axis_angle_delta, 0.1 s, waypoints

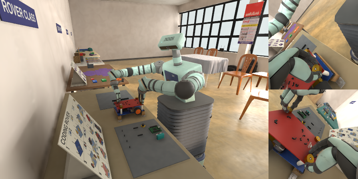R 583 -42 103, 0 -1 -100, 7 100 -1, 25, tips 12 21 104, 20 58 105, 5 59 105. L 425 55 102, 0 2 -100, 8 100 2, 17, tips 14 -24 104, 20 -54 105, 5 -55 105. Base. Camera 793 930 560, -31 -88 -35, -94 34 -1

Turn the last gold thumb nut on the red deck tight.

right position: 0.0 0.1 -0.2; rotation: 0.01 0.01 1.00 36.2; gripper: 1.8; thumb: 0.1 0.2 0.0; index: 0.0 -0.4 0.0; middle: 0.0 -0.4 0.0
left position: 0.1 -0.2 0.1; rotation: -0.02 0.02 -1.00 36.1; gripper: 0.3; thumb: 0.0 0.0 0.0; index: 0.0 0.0 0.0
base: 0.0 -0.1 0.0
